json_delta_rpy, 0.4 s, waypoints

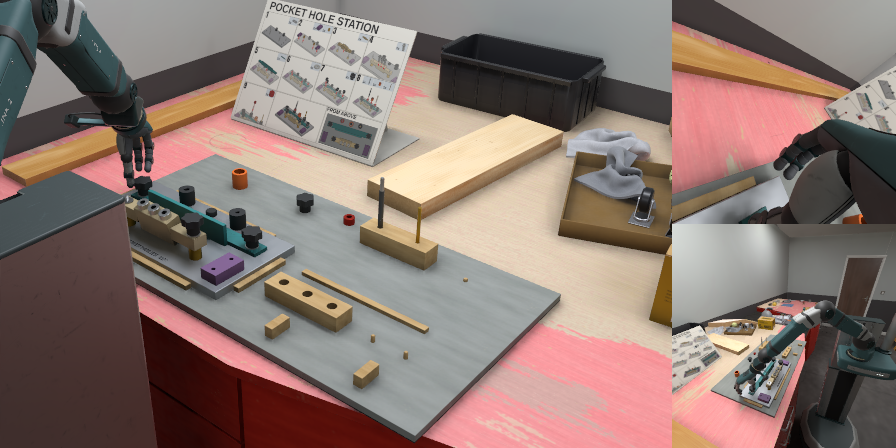R 438 -570 70, 0 0 -100, 53 -85 -1, 50, tips 18 10 125, 24 75 125, 6 75 126. Base. Camera -735 309 779, 53 -68 -50, -78 -62 1

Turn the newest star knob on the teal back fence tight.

{"arm": {"position": {"x": 11.1, "y": -12.9, "z": 1.5}, "rotation": {"roll": 0.0, "pitch": 0.0, "yaw": 0.4}, "grip": 0.39, "thumb": {"thumb_x": -0.9, "thumb_y": 12.5, "thumb_z": -0.9}, "index": {"index_x": -0.1, "index_y": -0.2, "index_z": 0.0}, "middle": {"middle_x": 0.0, "middle_y": 0.5, "middle_z": 0.1}}}
